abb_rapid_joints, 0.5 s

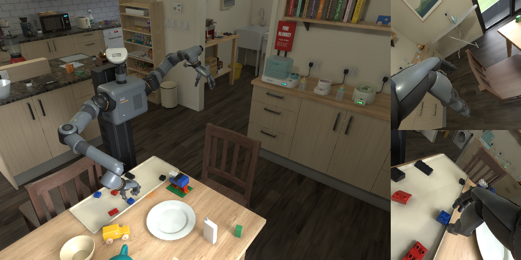R joints 48 77 -59 81 127 -72 -89, 531 -376 67, 0 0 -100, -3 100 0, 43, tips 17 17 123, 26 76 124, 6 76 124, -13 40 66. L joints 96 125 -70 115 -80 78 -151, 432 378 432, 1 0 -100, -97 -26 -1, 96, tips 17 13 122, 29 -106 123, 6 -107 125, -18 -107 121. Torso joints 606. Base. Camera 1450 -944 1106, -54 66 -52, 77 64 0
T_ROB_R: MoveAbsJ [48.1,77.2,-58.9,80.6,127.1,-72.0,-89.5], vmax, fine, tool0;
T_ROB_R: g_MoveTo 43.0;
T_ROB_R: Set_thumb [16.7,16.7,123.4];
T_ROB_R: Set_index [26.2,76.1,124.5];
T_ROB_R: Set_middle [5.6,76.3,124.2];
T_ROB_R: Set_ring [-13.1,40.0,66.4];
T_ROB_L: MoveAbsJ [96.4,125.3,-69.5,115.1,-80.3,78.3,-150.8], vmax, fine, tool0;
T_ROB_L: g_MoveTo 96.0;
T_ROB_L: Set_thumb [16.9,12.6,122.0];
T_ROB_L: Set_index [29.1,-106.0,123.5];
T_ROB_L: Set_middle [5.6,-106.9,124.6];
T_ROB_L: Set_ring [-18.0,-107.0,121.0];
Set_torso [606.3];
Set_base [0.0,0.0,0.0];

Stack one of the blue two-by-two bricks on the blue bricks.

T_ROB_R: MoveAbsJ [44.8,75.9,-59.2,80.9,126.2,-69.3,-91.6], vmax, fine, tool0;
T_ROB_R: g_MoveTo 42.4;
T_ROB_R: Set_thumb [16.7,18.1,123.4];
T_ROB_R: Set_index [26.1,75.1,124.5];
T_ROB_R: Set_middle [5.6,75.3,124.2];
T_ROB_R: Set_ring [-13.4,40.1,65.7];
